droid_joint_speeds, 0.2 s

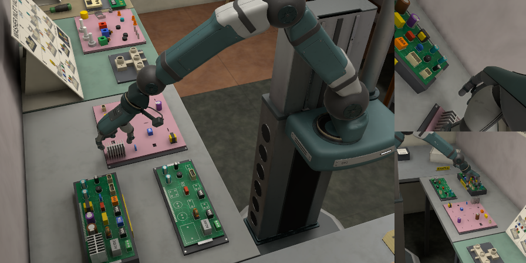R joints 105 31 97 14 -19, -99 -607 102, -21 0 -98, 1 -100 0, 40, tips 15 9 124, 16 84 125, 6 44 74. Torso joints 541. Base. Camera 777 -657 909, -70 23 -67, 32 95 0

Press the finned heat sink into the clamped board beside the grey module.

[0.00, 0.00, 0.00, 0.00, 0.00, 0.59, 0.000, 0.000, 0.000, 0.000, 0.000, 0.000, 0.000, 0.000, 0.000, 0.000, -0.003, 0.000, 0.00]
